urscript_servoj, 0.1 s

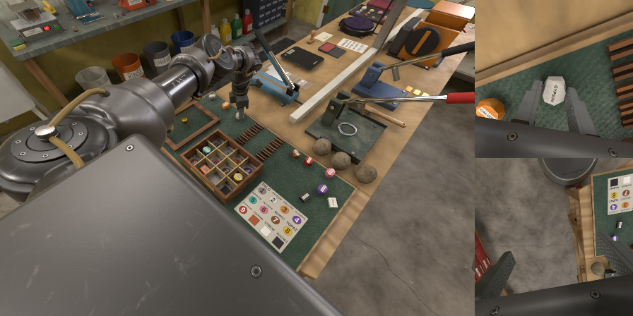R joints 130 36 -86 143 -78 41 -157, 326 -209 415, 0 0 -100, 0 100 0, 110. L joints 80 28 -132 30 -54 33 -111, 627 504 39, 0 0 -100, -60 -80 0, 32. Torso joints 882. Base. Head 42 55. Camera 104 48 686, 42 38 -82, 67 -74 0
servoj([2.2732, 0.6367, -1.4976, 2.5025, -1.3599, 0.7208, -2.7440]) # right
rq_move(0) # right
servoj([1.4009, 0.4922, -2.3005, 0.5222, -0.9507, 0.5768, -1.9341]) # left
rq_move(181) # left
set_torso([0.882])
set_base([0.000, 0.000, 0.0000])
set_head([0.7334, 0.9647])

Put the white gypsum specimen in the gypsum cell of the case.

servoj([2.2733, 0.6368, -1.4971, 2.5039, -1.3590, 0.7209, -2.7422]) # right
servoj([1.4384, 0.5182, -2.2777, 0.5799, -0.9812, 0.5420, -1.9389]) # left
rq_move(204) # left
set_base([0.000, 0.000, 0.0003])
